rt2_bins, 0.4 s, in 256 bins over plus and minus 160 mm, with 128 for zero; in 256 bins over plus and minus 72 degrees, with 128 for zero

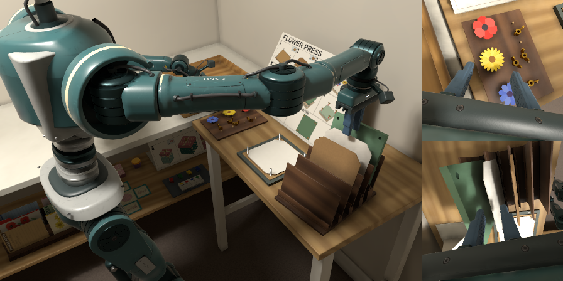R 588 -406 209, -4 0 -100, -100 3 4, 25. L 564 144 69, 45 -41 -79, -66 -75 0, 61. Base. Camera -162 -833 793, 46 66 -60, 78 -62 -9

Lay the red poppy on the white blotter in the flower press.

0 128 128 128 128 128 128 196 128 128 128 128 128 128 113 132 127 128
